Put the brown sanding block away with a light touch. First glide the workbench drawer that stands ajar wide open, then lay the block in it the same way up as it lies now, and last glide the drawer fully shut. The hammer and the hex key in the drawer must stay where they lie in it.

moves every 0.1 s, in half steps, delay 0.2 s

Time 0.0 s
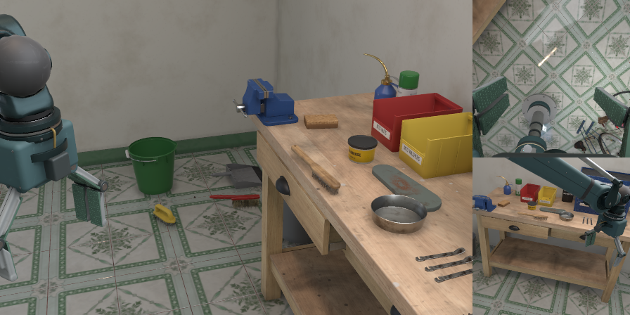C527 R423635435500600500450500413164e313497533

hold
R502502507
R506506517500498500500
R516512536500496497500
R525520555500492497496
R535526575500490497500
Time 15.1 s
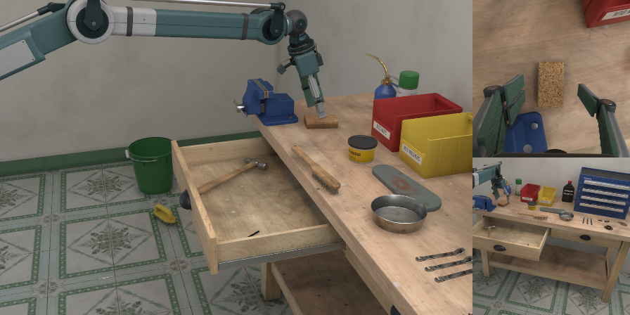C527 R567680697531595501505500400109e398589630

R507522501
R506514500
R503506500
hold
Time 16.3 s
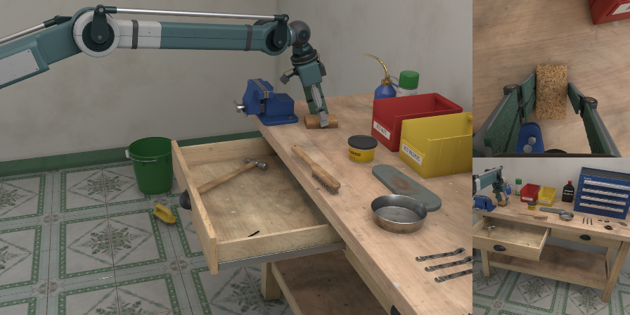C527 R569686698531595502505500400068e400595631

hold
hold
hold
hold
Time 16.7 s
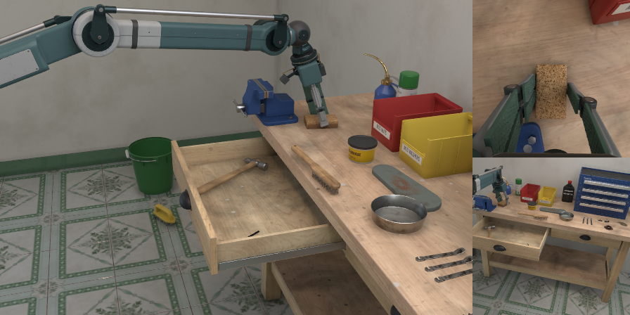C527 R569687698531595501505500400067e400595631

R500498500
R499492499500500500496
R496482496
R493466493
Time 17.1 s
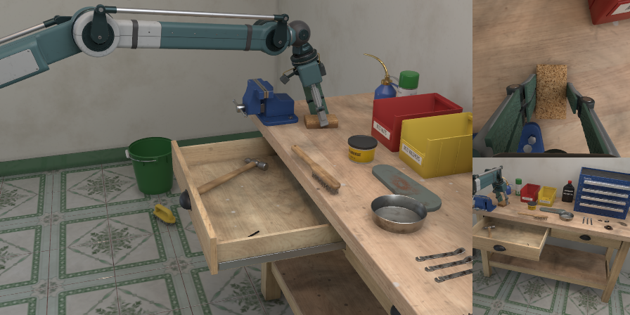C527 R569686697531595501505500400061e399595631

R490452491
R488444489
R490446491
R493460493
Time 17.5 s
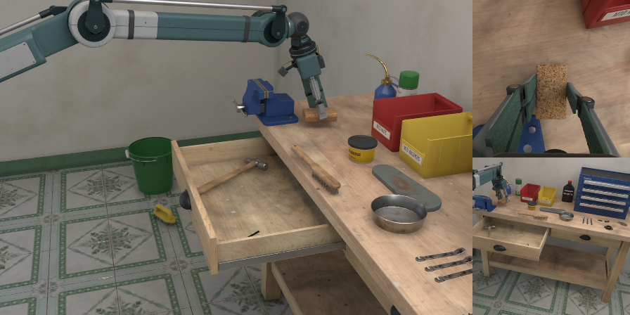C527 R567676696531595502505500400061e397585629

R496478496
R499490499
hold
hold
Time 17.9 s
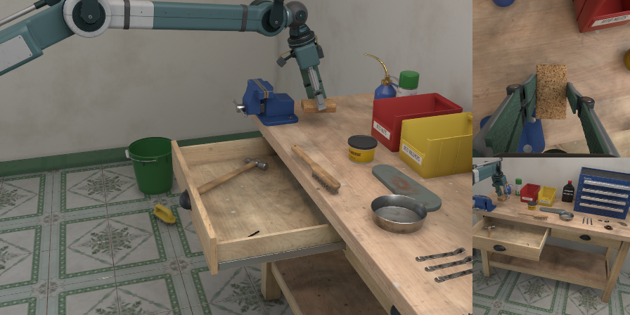C527 R566670695531595502505500400061e396581628

hold
R491500492
R479500484
R462498468
R447500454
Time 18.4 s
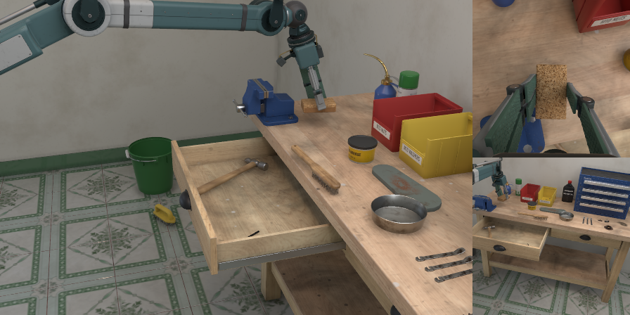C527 R565670693531595501505500400061e394575627

R432498441
R425498434
R420498430
R419498429
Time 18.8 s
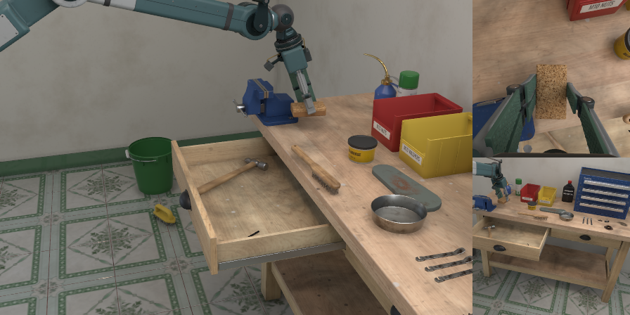C527 R552671683533594502506501400061e383551620

R419498429
R417498430
R419502429
R419504429
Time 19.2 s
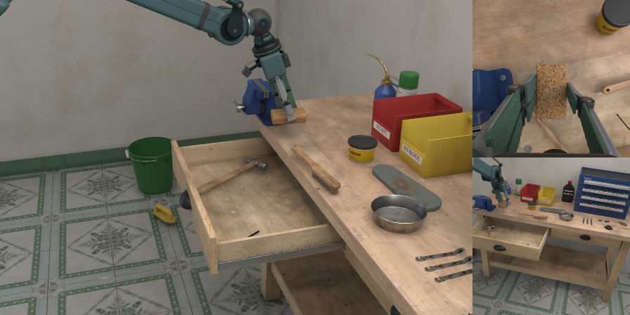C527 R531670666533594503506501400061e371533612

R422518432
R426534436
R439556445
R450576457
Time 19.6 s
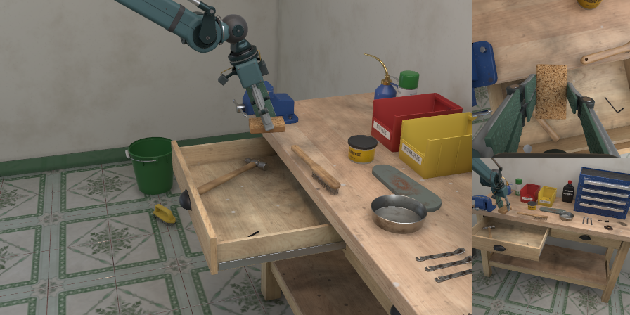C527 R516673652533594503506501400061e361521604

R467594470
R482604484
R495608493
R501608499
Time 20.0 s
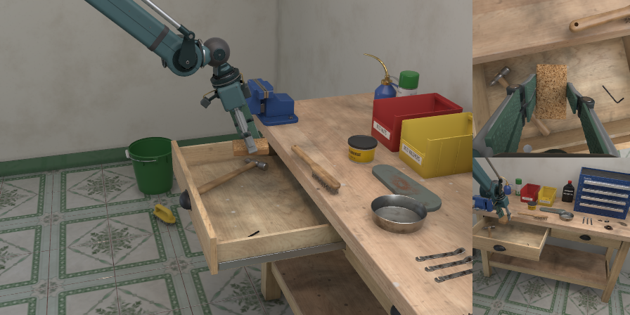C527 R506691644533594502506500400061e366525604

R501600501
R501590501
R500568500
R500550500
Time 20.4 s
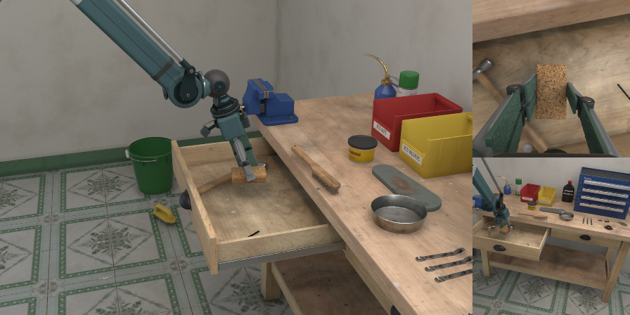C527 R505714643532595501505500400061e377537608

R500532500
R500524500
R500514500
R500510500500500500525
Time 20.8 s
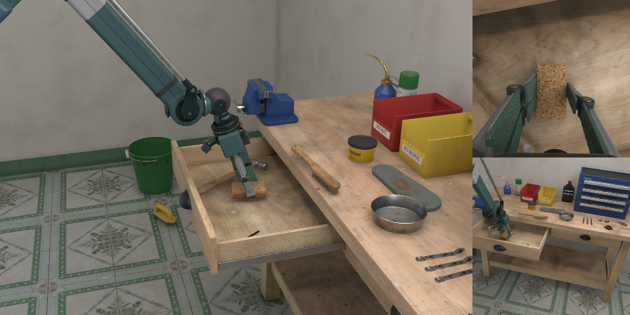C527 R505725643531595501505500400061e381543609

R500506500
hold
hold
hold
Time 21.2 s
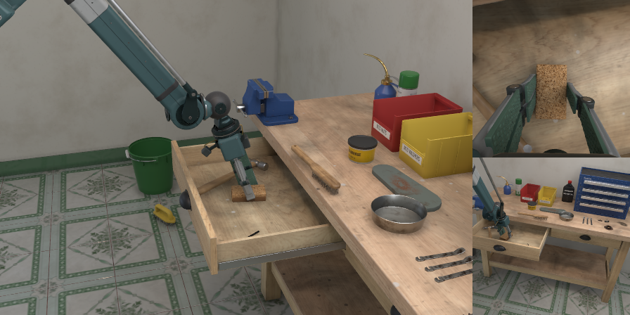C527 R505726643531595501505500400061e381544609

hold
hold
hold
R500490500
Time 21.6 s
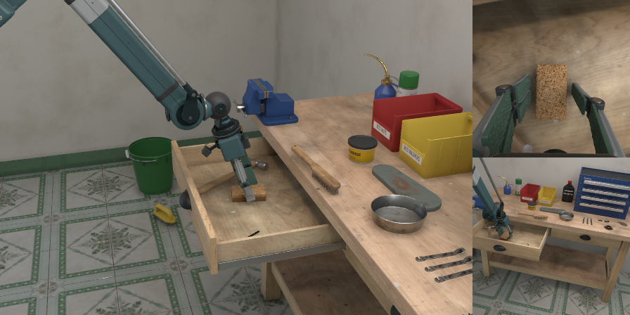C527 R505726643531595501505500400087e382544609

R500474500
R494452497
R488432495500498500500
R477414490
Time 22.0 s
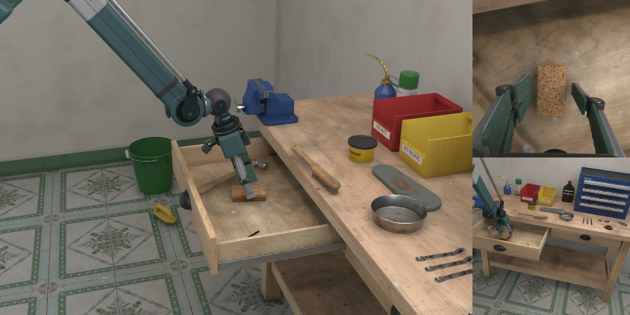C527 R505721643531595501505500400087e379540608

R467408486500496500493
R449414478
R433430472501494499477
R416458465501492499500
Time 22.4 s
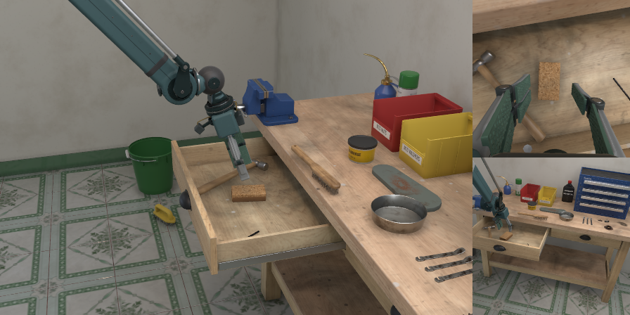C527 R496700639530595502508500400084e366525604

R405482459500492500471
R402496460499492501500
R399498460499492501480
R399500460499492501500
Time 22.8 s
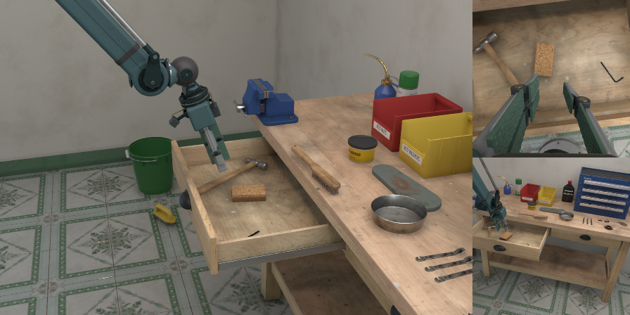C527 R475695631532595505515500401043e353513598

R397500458499494504481
R399502457499494504500
R400506458499492504481
R409516463499492504500
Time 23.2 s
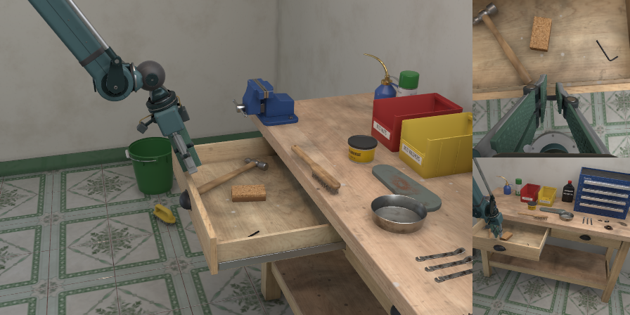C527 R456695623532595506519500402016e342505593

R423532468499494504500
R448556477499494504500
R470576486
R488584495497498506500
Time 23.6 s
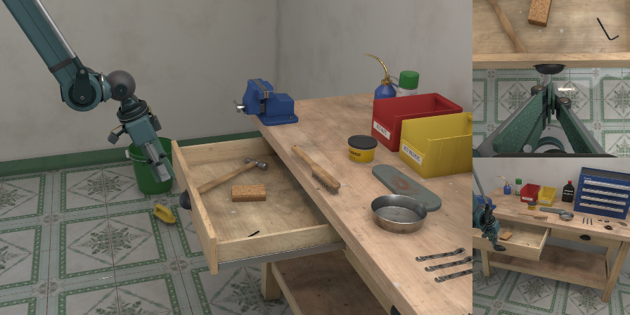C527 R439702616532594508524500403000e341504590

R499580499497498506500
R509564502499498504500
R513542504
R517522505
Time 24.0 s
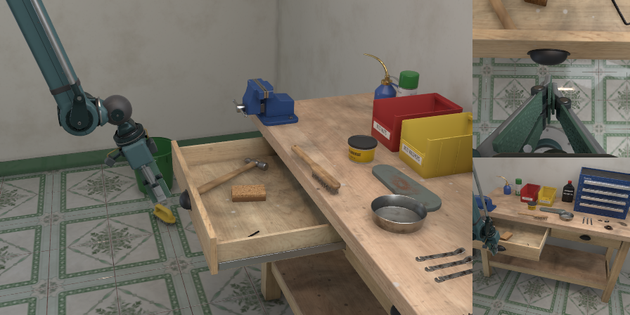C527 R438719615531595509526500403000e356515594

R523510507
R526502507
R526500507
R530502508
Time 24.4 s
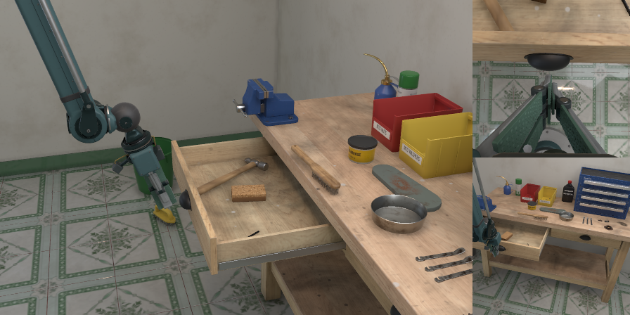C527 R443722617530595508526500403000e360518595

R546502512501500496500
R566504517501500493500
R578504522502500491500
R589504524502500489500
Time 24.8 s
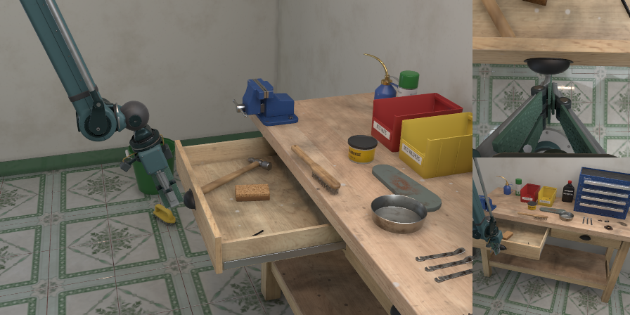C527 R450722618530595508527500404000e362520596

R598504526502500489500
R599504528502502489500
R601504529504502490500
R599504528505500488500
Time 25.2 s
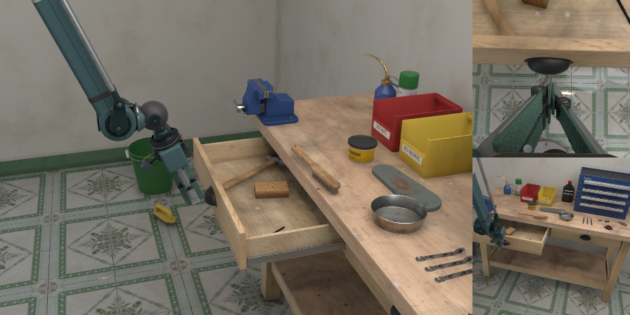C527 R468722623534594509527500404000e368525597

R600506526504500487500
R599504528504500487500
R599504528502500489500
R599504528502502489500
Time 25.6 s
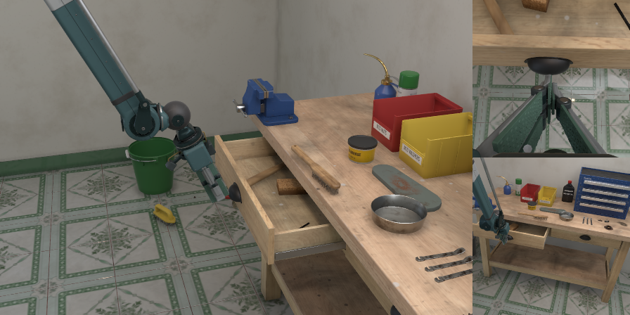C527 R486723628539591511527500404000e374531599

R599504528504502487500
R599504528504500487500
R598504526504500490500
R596504528504500490500
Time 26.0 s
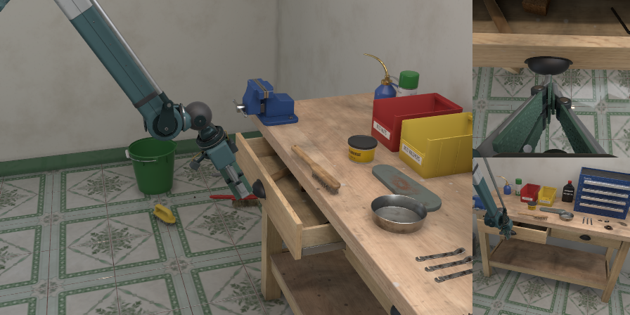C527 R508723634544589512527500404000e380539601

R593504525502500489500
R583504524502502489500
R570504521504502490500
R556504516502500491500
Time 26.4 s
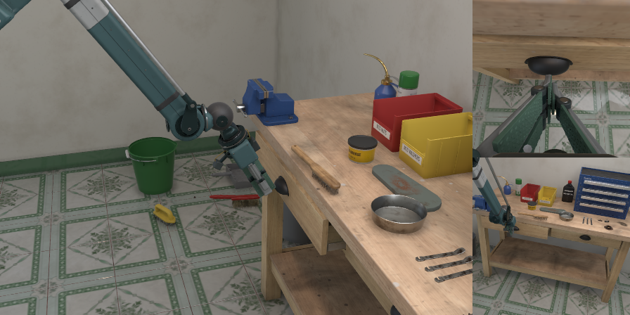C527 R523724638548587513526500404000e386547602

R543502512
R536502511
R532502510
R530502508
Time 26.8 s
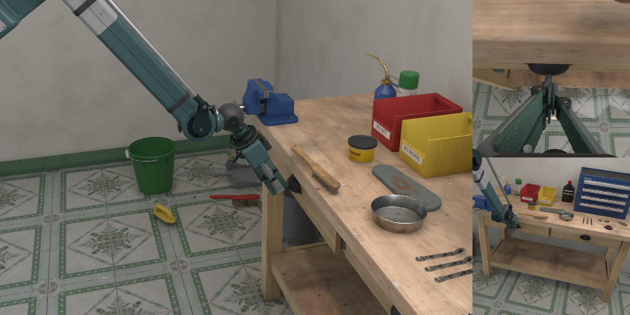C527 R530724640549586513527500404000e388551603

R527502509
R526502507
R523502507
hold
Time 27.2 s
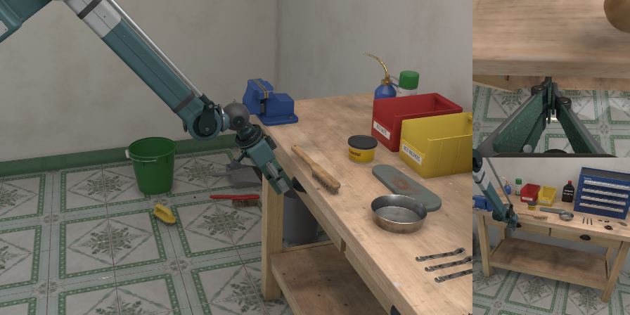C527 R534724641550586514527500404000e389552603

R514502505
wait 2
R506502503501500496510
R494500500501500496538
R471494493
R447488484501502499540
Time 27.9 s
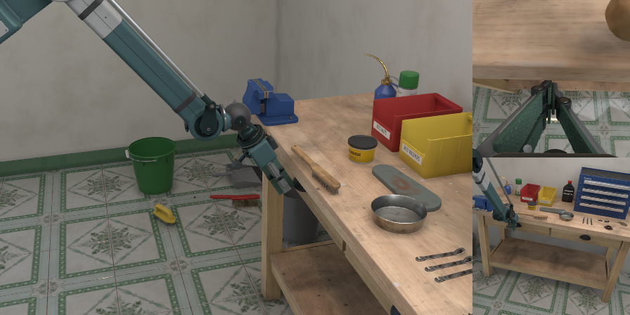C527 R534724642550585514527500404000e389552603

R430476479500502500540
R421464480499500501540
R420452478499500501540
R424448480500500503540
